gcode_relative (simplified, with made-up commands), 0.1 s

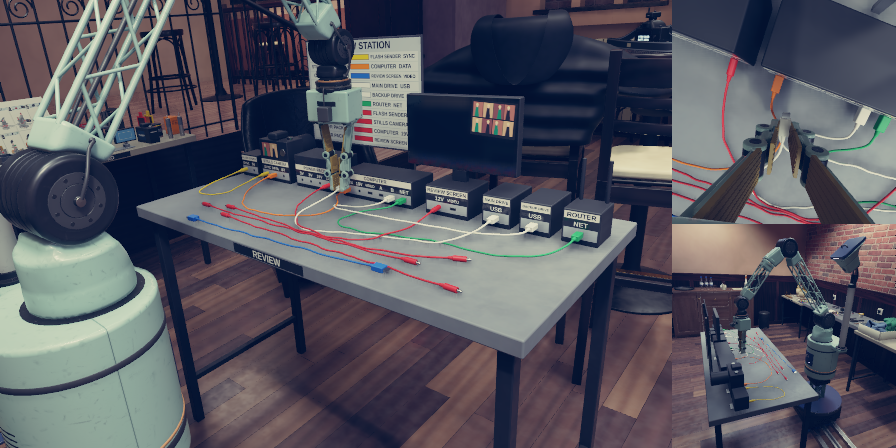R 733 46 72, 0 2 -100, 21 -98 -2, 16. Base. Camera -251 -874 466, 67 65 -36, 67 -74 -8

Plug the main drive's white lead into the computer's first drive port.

G91 G1 X7.3 Y-17.6 Z-4.6 A0.0 B0.0 C-2.9 S0.0
